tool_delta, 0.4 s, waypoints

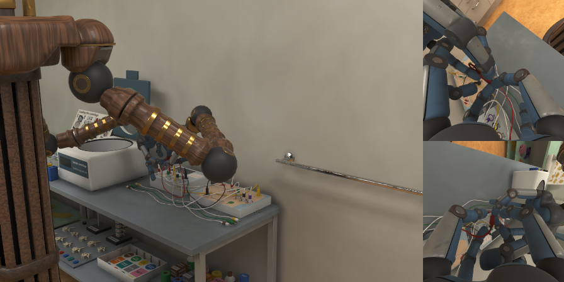R -188 523 1843, -52 71 48, 12 -50 86, 45, tips 0 -33 179, 32 0 179, 0 32 179, -32 0 179. L -207 555 1861, 52 71 -49, -69 0 -73, 0, tips 0 7 163, 116 0 177, 0 -8 163, -116 0 177. Base. Camera 755, 0 24 97, 100 1 0

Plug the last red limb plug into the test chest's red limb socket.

R499499502499499500486t500508500i493500500m500492500r508500500 L500500500t500482483i500500500m500527473r500500499 B500500500
